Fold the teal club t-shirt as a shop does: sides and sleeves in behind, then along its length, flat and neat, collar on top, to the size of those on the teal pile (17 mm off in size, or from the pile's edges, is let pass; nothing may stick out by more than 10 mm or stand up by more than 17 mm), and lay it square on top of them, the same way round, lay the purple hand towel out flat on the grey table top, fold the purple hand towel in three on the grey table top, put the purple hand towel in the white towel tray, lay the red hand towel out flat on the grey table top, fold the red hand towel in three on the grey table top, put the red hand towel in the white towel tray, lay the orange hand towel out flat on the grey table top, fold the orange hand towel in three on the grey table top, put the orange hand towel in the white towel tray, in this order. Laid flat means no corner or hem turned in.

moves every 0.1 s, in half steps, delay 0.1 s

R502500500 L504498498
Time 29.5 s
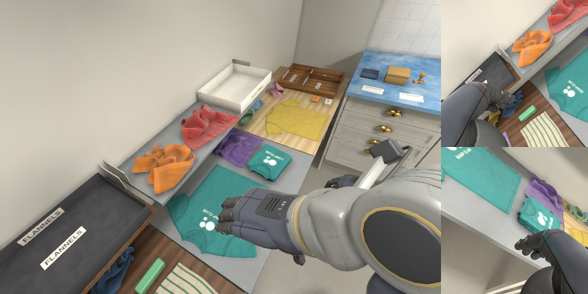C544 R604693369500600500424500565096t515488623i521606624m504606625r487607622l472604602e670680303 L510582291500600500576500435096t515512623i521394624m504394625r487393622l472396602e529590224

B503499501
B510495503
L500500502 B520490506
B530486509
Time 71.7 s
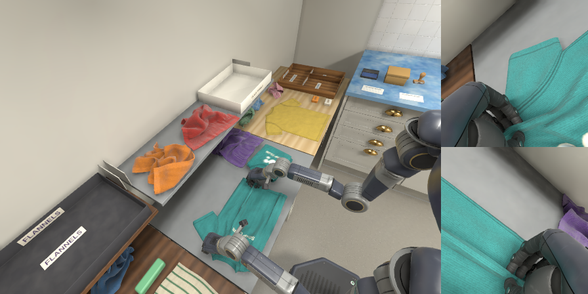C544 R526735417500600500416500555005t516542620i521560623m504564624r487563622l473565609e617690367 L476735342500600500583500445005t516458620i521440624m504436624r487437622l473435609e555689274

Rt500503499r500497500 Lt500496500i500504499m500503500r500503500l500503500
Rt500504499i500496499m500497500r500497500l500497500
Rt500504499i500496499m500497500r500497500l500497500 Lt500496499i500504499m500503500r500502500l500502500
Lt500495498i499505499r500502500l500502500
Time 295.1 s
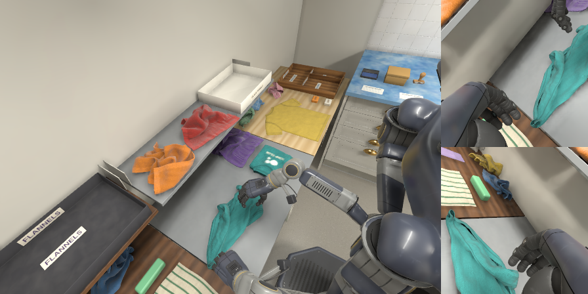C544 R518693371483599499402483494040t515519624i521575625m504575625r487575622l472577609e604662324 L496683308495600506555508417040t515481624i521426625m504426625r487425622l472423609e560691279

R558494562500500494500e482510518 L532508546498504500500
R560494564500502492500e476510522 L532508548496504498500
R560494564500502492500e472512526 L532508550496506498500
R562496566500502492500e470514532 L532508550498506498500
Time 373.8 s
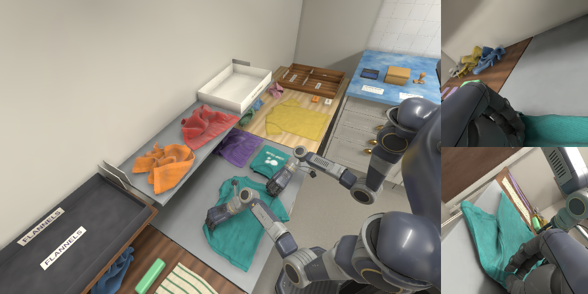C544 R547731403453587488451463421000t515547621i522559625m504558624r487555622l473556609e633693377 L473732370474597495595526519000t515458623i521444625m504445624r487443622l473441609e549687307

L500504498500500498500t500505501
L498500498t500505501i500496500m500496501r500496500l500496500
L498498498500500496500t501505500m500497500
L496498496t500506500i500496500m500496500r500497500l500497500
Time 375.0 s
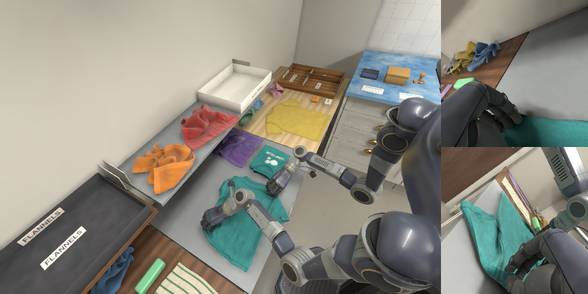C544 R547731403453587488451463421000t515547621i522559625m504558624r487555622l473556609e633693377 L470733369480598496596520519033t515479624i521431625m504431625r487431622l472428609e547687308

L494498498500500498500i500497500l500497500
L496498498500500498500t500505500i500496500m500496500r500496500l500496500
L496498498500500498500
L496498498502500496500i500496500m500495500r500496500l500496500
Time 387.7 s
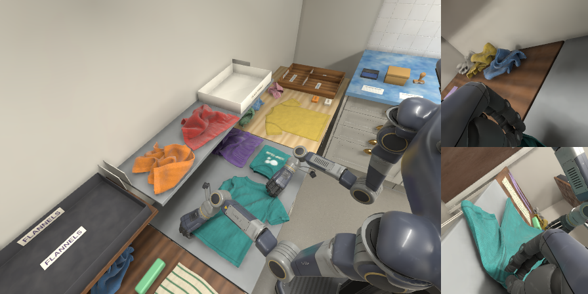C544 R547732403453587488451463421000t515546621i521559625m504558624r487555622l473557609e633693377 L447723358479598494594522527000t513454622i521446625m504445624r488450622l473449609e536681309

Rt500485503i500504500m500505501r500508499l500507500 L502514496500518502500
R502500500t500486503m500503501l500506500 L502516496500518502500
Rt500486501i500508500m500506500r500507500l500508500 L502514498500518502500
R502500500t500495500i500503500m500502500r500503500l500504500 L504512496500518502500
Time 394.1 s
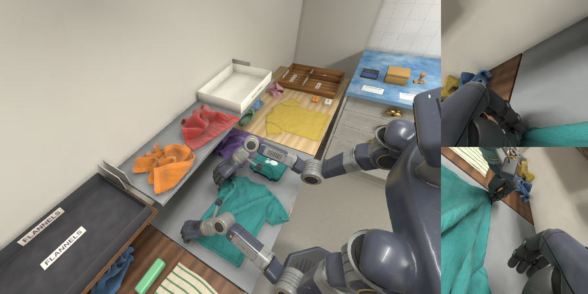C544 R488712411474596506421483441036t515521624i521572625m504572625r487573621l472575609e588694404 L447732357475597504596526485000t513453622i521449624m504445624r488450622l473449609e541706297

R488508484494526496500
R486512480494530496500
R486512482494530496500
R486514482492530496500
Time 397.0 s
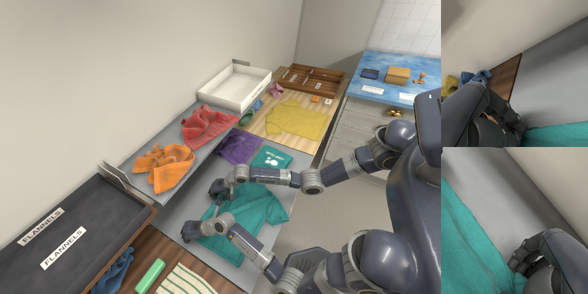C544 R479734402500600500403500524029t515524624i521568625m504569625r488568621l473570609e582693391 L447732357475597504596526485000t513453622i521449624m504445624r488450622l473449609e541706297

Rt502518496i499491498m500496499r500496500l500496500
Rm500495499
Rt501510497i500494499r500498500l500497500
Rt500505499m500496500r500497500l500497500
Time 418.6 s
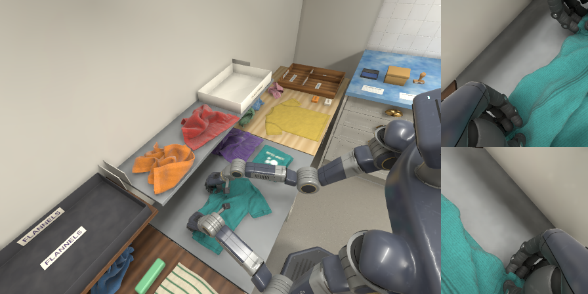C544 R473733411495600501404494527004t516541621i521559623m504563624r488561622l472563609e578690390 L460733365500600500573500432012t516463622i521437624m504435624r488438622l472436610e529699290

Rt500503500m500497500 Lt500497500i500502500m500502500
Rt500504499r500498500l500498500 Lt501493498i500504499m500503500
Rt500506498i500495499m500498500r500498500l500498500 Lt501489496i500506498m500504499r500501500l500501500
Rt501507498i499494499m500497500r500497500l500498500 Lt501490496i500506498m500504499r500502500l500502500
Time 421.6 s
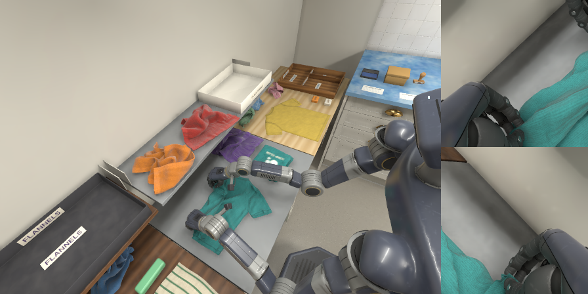C544 R475723415480598507407479529000t516542622i521557625m504556624r488552622l473553609e584696390 L457723365488599511573517434000t516456622i521442625m504443624r488446622l472445609e533702288

R508472512504502514500 L496468498508498510500
R508470510504502514500 L496468498510498510500r500501500
R508474508504502512500 L498472498508498510500
R506484506 L500484500504500506500
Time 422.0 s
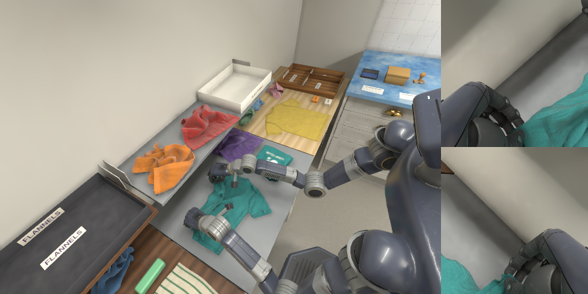C544 R475717417472595510409470530000t516542622i521557626m504556624r488552622l473553609e587698390 L456717365481597516573525436000t516456622i521442625m504443624r488447622l472445609e535703287

Lt501490496
R502498500
L502498500
hold
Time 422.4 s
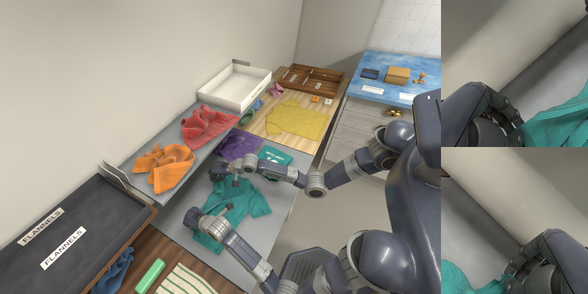C544 R476717417471595510410470530000t516542622i521557626m504556624r488552622l473553609e588699390 L456717365480597517573526436000t516456622i521442625m504443624r488447622l472445609e535703287

hold
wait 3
R510460508504502512500 L500466496506498508500
R518422516508504522500 L496434490512496514500
R520414518508504524500 L494428490516496518500
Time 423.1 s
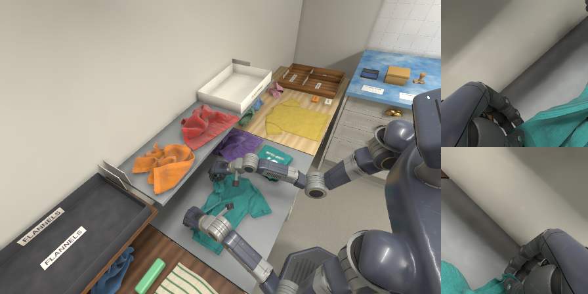C544 R477708419463592513413461530000t516542622i521557626m504556624r488551622l473553609e590700390 L455710364475595521572533439000t516456622i521442625m504443624r488447622l472445609e535703287

R520426518508504522500 L492440492516498518500e504500490
R516440518510504522500 L490454496514498518500e504500490
R514456514510504524500 L488464498514496518500
R514470512508502524500 L488476502514496518500
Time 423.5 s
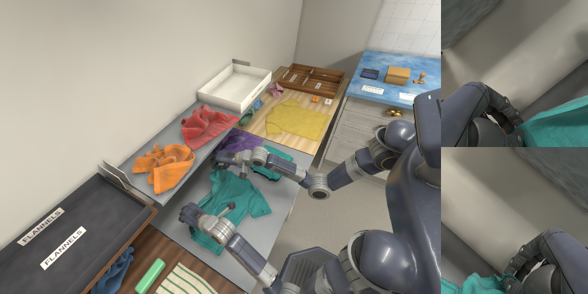C544 R479695423448583520422445529000t516542622i521557626m504556624r488551622l473553609e594703389 L452699363462587531568549445000t516456622i522442625m504443624r488447622l472445609e537704285

R514482512508502522500 L486486504514496516500i499510497
R502494514504504512500 L482498508508496508500
R490506518500504500500 L478512512500496500500t501490496
R476516526498502494500 L472524516498496498500m500504499l500501500
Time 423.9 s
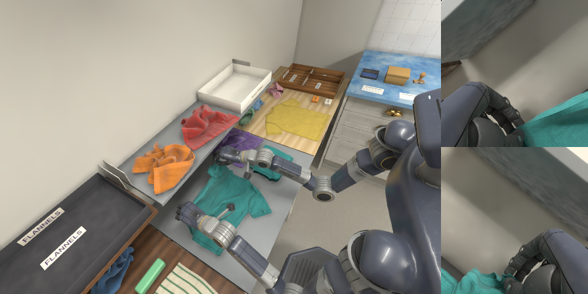C544 R480692426441577524428436529000t516542622i521557626m504556624r488551622l473553609e596704389 L448698365455583534565556450000t516456622i521442625m504443624r488447622l472445609e538704286

R466524534498502494500 L468532520498496498500
R464526534498504496500 L466534522498496496500t501489496
R466526532498504496500 L466534524498494496500i499510496r500501500
R468526528498502496500 L468532522496496496500
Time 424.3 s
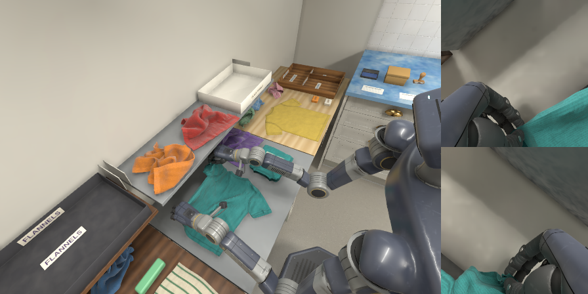C544 R472698433445580524426440532000t516542622i521557626m504556624r488551622l473553609e589699392 L440705369457585532569553451000t516456622i521442626m504444625r488447622l472446609e533702290

R470528526498502496500 L470530522496498496500m500504498l500501500
R472532526498502496500 L470532522496498494500i499511496
R472534526498504496500 L472534522496496494500
R472536524498504496500 L472534522496496494500
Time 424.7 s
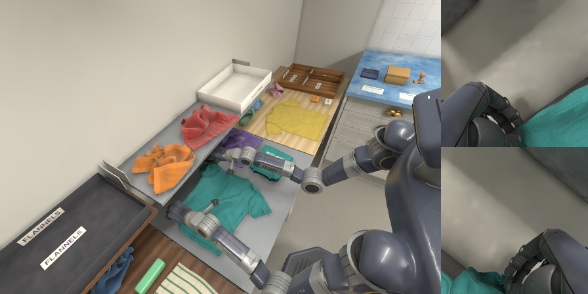C544 R465705439449583524425444534000t516542622i521557626m504556624r488551622l473553609e583694395 L432713374460587528572549451000t515456622i521442626m503444625r488448622l472446609e527697295

R472538522498502496500 L470534524494498494500
R472540524498502496500 L470536524496498494500
R474540522 L472534524496498496500
R486524512 L484520514
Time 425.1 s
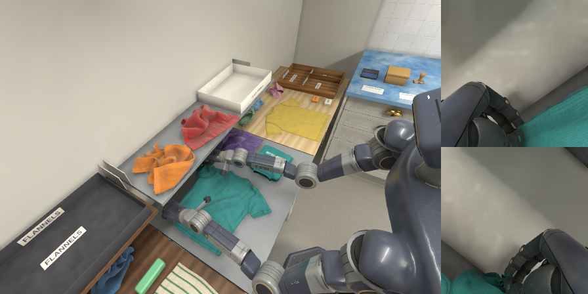C544 R458715444452585523424447536000t516542622i521557626m504556624r488551622l473553609e576685397 L426722379464590524575543451000t515456622i521442626m503444625r488448622l472447609e521691302

L498502504500500500500
R504496500500502500500
R504496498 L504496498
R504498498500500500500
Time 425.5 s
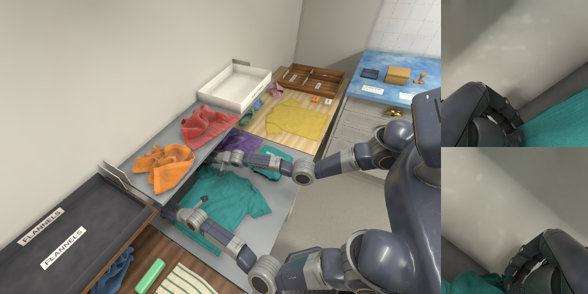C544 R456717445452585523424447537000t516542622i521557626m504556624r488551622l473553609e575684397 L424723380464590524576543450000t515456622i521442626m503444625r488448622l472447609e520690303

hold
hold
hold
hold
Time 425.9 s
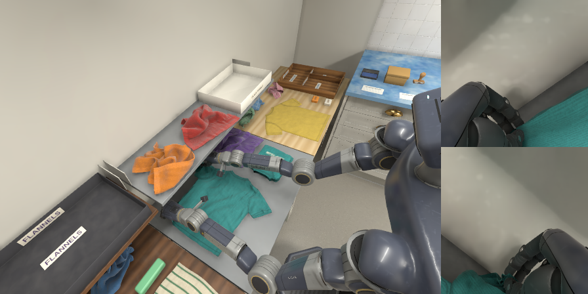C544 R456717445452585523424447537000t516542622i521557626m504556624r488551622l473553609e575684397 L424723380464590524576543450000t515456622i521442626m503444625r488448622l472447609e520690303

R506496500 L504498498
R506494500
L504498500
hold
hold
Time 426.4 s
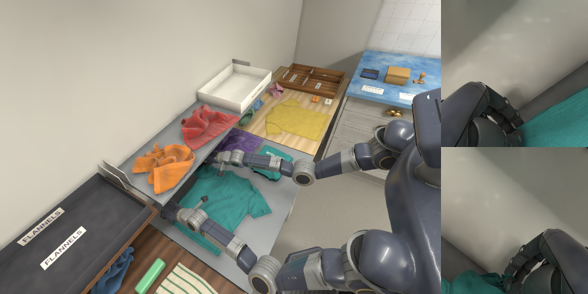C544 R457717445452585523424447537000t516542622i521557626m504556624r488551622l473553609e575685397 L424723380464590524576543450000t515456622i521442626m503444625r488448622l472447609e521690303

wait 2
R516486490 L506494496500498500500
R528476480 L510490492
R534472476 L512490490500496500500
R534472474 L512490488
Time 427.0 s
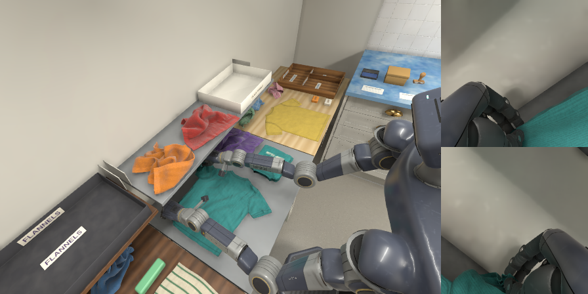C544 R461713442452585523424447537000t516542622i521557626m504556624r488551622l473553609e580690395 L425722379464591523577542452000t515456622i521442626m503444625r488448622l472447609e522692302

R532478474 L512492490500498500500
R530482474 L512494490500496500500
R532484476500500498500 L514496490
R534484474498502498500 L516494490500498500500
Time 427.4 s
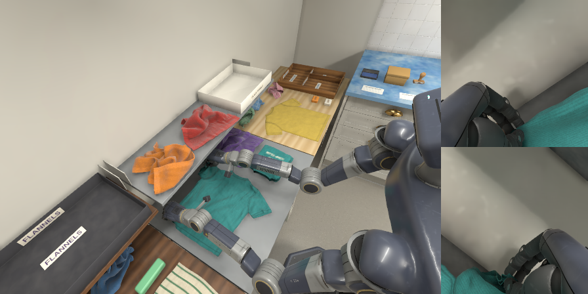C544 R467709437452585523424447537000t516542622i521557626m504556624r488551622l473553609e585696392 L427721377464591522578543453000t515456622i521442626m503444625r488448622l472447609e524694300

R534484472498502498500 L518496490498496500500
R532486474498500496500 L516496490
R532492474498500496500 L516498490500498500500
R534496472498502498500 L516498490500498500500
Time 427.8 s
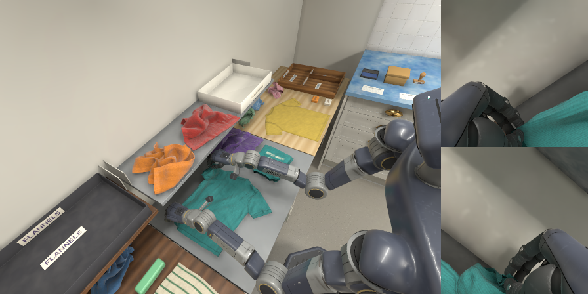C544 R474706431454586523423449538000t516542622i521557626m504556624r488551622l473553609e590700388 L431721375463591521579542455000t515456622i521442625m503444625r488448622l472447609e527697299

R534500474500502498500 L516500490500498500500
R534504476500502498500 L516502488500498500500
R532514474 L514504488
R532520474498500498500 L514506490500498500500
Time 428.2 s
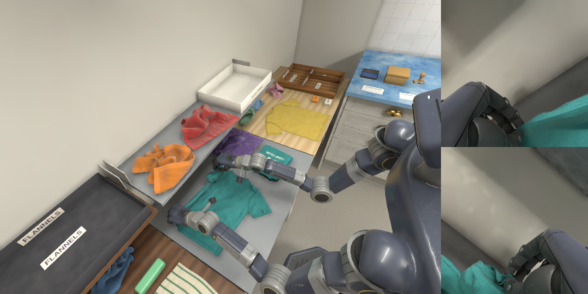C544 R481707425456587523423450539000t516542622i521557626m504556624r488551622l473553609e596704385 L434721372463591520579542456000t515456622i521442625m503444625r488448622l472447609e530700297

R532524474498500496500 L514508490
R532526474 L514510492e508506490
R532528476498502498500 L514510492
R530528476 L512510490
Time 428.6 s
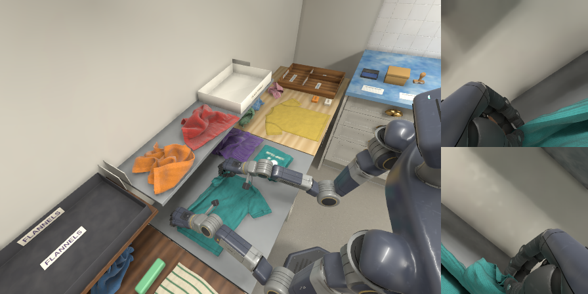C544 R489714419458588522422453540000t516542622i521557626m504556624r488551622l473553609e604708383 L436724370463591520580542457000t515456622i521442625m503444625r488448622l472447609e533702295

R528528478 L512510492
R528528478500500498500 L512510492500498500500
R528528478498500496500 L512510492
R528528478 L512510492
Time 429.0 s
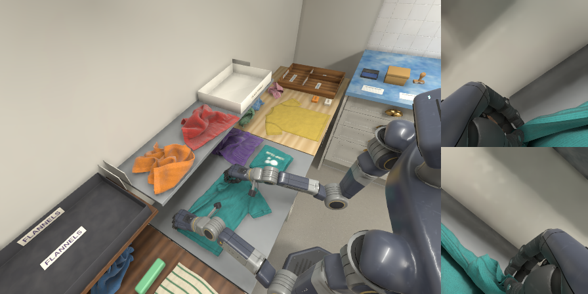C544 R494719414459589522422454541000t516542622i521557626m504556624r488551622l473553609e611711381 L438726369463591520580542457000t515456622i521442625m503444625r488448622l472447609e536703294

R526530480500500498500 L510510492
R526530480500500498500 L510512494
R526532480498500498500 L510512494
R522532482498500498500 L508510494
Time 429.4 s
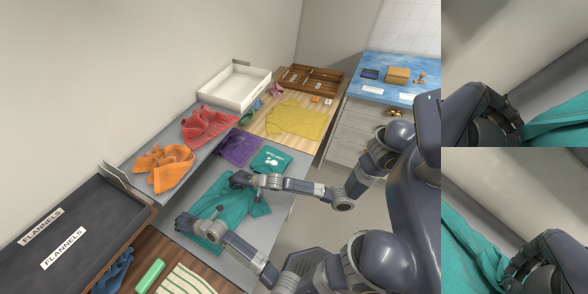C544 R500726410460589521421455541000t516542622i521557626m504556624r488551622l473553609e617712379 L440729367463591520580542457000t515456622i521442625m503444625r488448622l472447609e538705294

R514520490
R506506496
hold
hold
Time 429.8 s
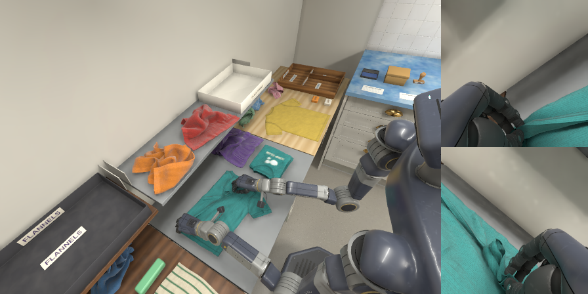C544 R502730408461590520420456542000t516542622i521557626m504556624r488551622l473553609e619713379 L441730367463591520580542457000t515456622i521442625m503444625r488448622l472447609e539705293

hold
hold
hold
R500500500
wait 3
Rt501510497m500496499 L504498498t502490496i499510496l500499500
R504498498t500503499i500496498m500499500r500504500l500504500 L506498496t501499499i500505498m501500499r500496500l500496500
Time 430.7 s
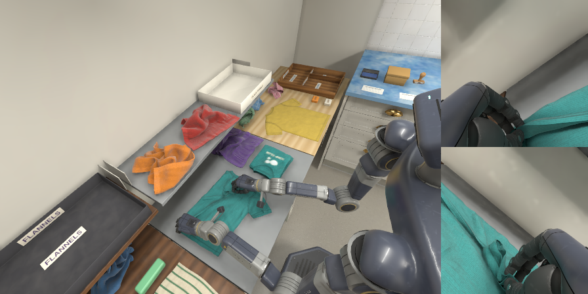C544 R502730408461590520420456542000t516542622i521557626m504556624r488551622l473553609e619713379 L441730367463591520580542457000t515456622i521442625m503444625r488448622l472447609e539705293

R506498496t500494501i500501499m500503500r500508500l499508500 L508498496t500508501i500500499m501497500r500492500l500495500
R506498494t499490502i500504500m500505500l500508500 L508498496t500512502i500497500m500495500r500492500l500493500
R506498494t500487502i500507500m500507500r500509500l500507500 L508496496t500514503i500493501m500493501r500492500l500494500
R508498496t500492501l500506500 L508496494t500509502i500494501l500493500
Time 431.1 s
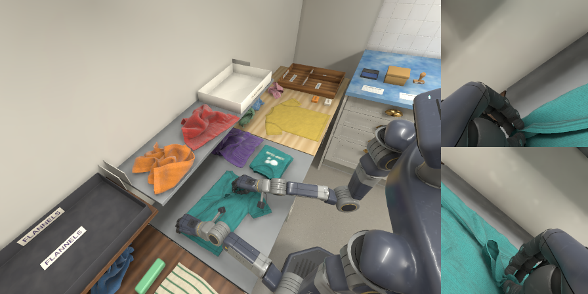C544 R502730407461590520420456542009t515535624i521560625m504560625r488559622l472561609e620713379 L442730366463591520580542457009t515464623i521441625m504440625r488440622l472440609e541706293

R508498496t500494500i500506500m500505500r500507500l500507500 L508498494t500506500i500494500m500495500r500494500l500492500
R508496494t500497500 L510498494t500502500i500498500l500495500
R510496494t500495500i500505500m500505500r500505500l500506500 L510496494t500505500i500495500m500495500r500494500l500494500
R510496496r500504500 L508494494t500503500i500497500r500497500
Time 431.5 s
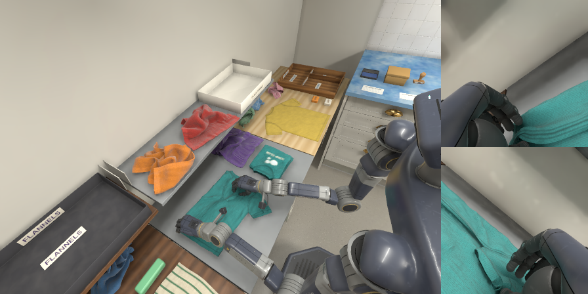C544 R504730406461590520420456542023t515528624i521567625m504566625r488567622l472569609e622713379 L444730364463591520580542457023t515472624i521434626m504434625r488434622l472432609e542707292

R508488496498500496500m500504500 L508488494498500496500t500504500i500496500m500496501r500497500l500496500
R510480494496500490500t500498500i500502500r500502500l500502500 L510480492496500492500t500503500m500498500r500498500l500497500
R510468494494500490500 L508470490496500492500r500498500
R512458494494500490500t500498500i500502500m500501500r500502500l500502500 L508462490494500492500t500502500i500498500m500499500r500498500
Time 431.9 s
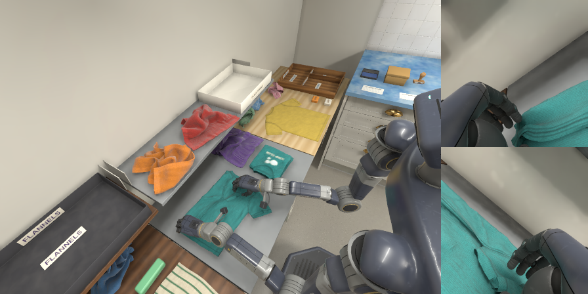C544 R506725405466592518418462543031t515524624i521570625m504570625r487571622l472573609e620713379 L446726363467593518582538457032t515477624i521430626m504430625r488429622l472427610e541706291

R514452494494500488500 L508454488494500490500i500499500
R512452494494500490500 L508454488496500490500m500499500
R508470496496500494500 L506470492
R504490498
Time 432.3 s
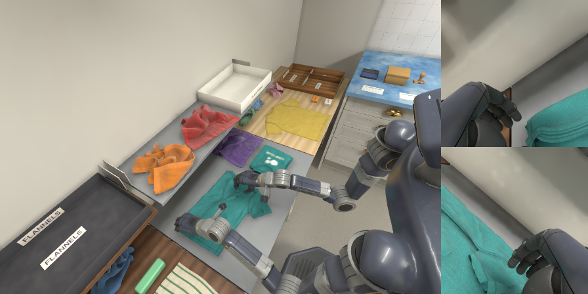C544 R508717403473595514416469544034t515523624i521572625m504571625r487572622l472574609e615712379 L447718360473595515584531456034t515478624i521429626m504429625r488428622l472427610e538704291

hold
L502498500
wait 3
L500498500
hold
